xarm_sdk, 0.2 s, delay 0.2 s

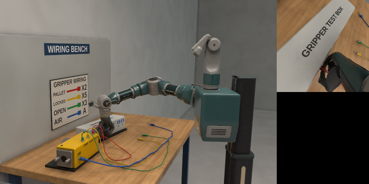R 612 -291 38, 28 43 -86, -39 -77 -50, 0, tips 17 36 105, 19 58 107, 7 45 63, -10 43 56, -22 42 51. Base. Camera 320 1263 575, 5 -99 -16, -100 -5 1
arm.set_servo_cartesian([612.4, -291.1, 38.1, -149.6, -2.6, -28.5])
arm.set_gripper_position(3)
arm.move_thumb(17.0, 36.1, 105.3)
arm.move_index(18.5, 57.7, 106.6)
arm.move_middle(6.7, 45.2, 62.5)
arm.move_ring(-10.4, 43.3, 56.0)
arm.move_little(-22.1, 42.0, 50.6)
base.move(0.0, 0.0, 0.0)

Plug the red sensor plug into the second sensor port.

arm.set_servo_cartesian([623.0, -295.0, 40.3, -149.5, -2.9, -28.5])
arm.set_gripper_position(0)
arm.move_thumb(20.6, 57.8, 92.5)
arm.move_index(24.6, 34.8, 88.1)
arm.move_middle(6.7, 44.4, 63.0)
arm.move_ring(-10.8, 42.7, 55.8)
arm.move_little(-21.7, 42.0, 50.5)
base.move(-0.1, 0.0, 0.0)
